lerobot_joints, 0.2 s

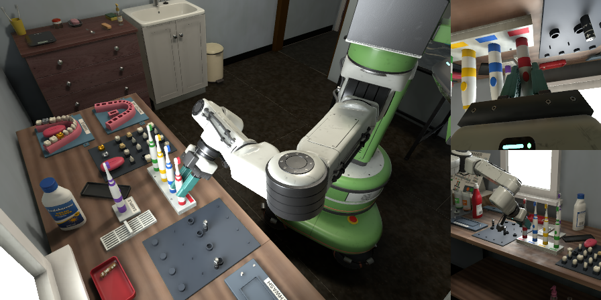R joints -1 93 100 125 -42 -92 -106, 669 -344 82, 67 -25 -69, 36 93 0, 25. Torso joints 211. Camera 1027 38 711, -61 -39 -68, -55 84 1
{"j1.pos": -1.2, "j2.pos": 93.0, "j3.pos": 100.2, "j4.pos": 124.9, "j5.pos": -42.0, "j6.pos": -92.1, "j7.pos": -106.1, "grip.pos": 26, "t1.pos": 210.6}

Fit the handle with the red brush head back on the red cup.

{"j1.pos": -1.2, "j2.pos": 92.7, "j3.pos": 100.3, "j4.pos": 124.3, "j5.pos": -42.9, "j6.pos": -91.6, "j7.pos": -105.5, "grip.pos": 40, "t1.pos": 210.8}
